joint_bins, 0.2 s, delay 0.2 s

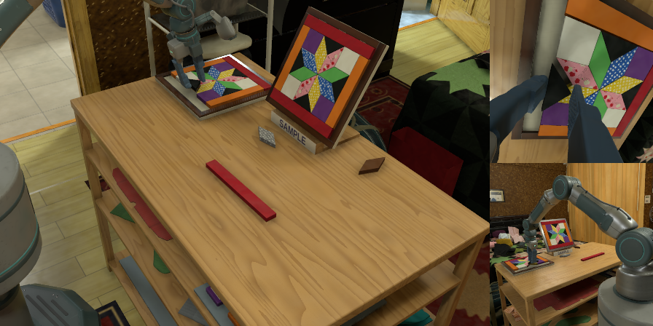R joints 5 49 75 -3 43 102, 753 -77 58, 22 -6 -97, 94 -26 23, 36. Torso joints 79. Base. Camera -248 -1127 840, 60 52 -61, 66 -75 2

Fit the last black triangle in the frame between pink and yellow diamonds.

127 129 127 128 128 129 93 128 128 128 128
